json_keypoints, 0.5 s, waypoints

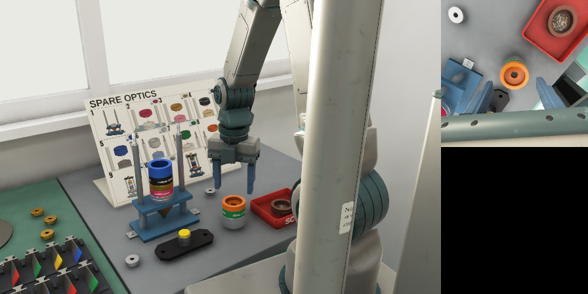R 388 6 108, 0 0 -100, -71 -71 0, 68. Camera -319 378 541, 83 -40 -39, -44 -90 -1
{"arm": {"points": [388.5, 6.1, 228.4, 419.7, 37.7, 108.5, 357.3, -24.8, 108.3]}}

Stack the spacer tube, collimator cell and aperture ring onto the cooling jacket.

{"arm": {"points": [387.8, 6.4, 142.4, 419.1, 37.9, 22.5, 356.7, -24.6, 22.4]}}
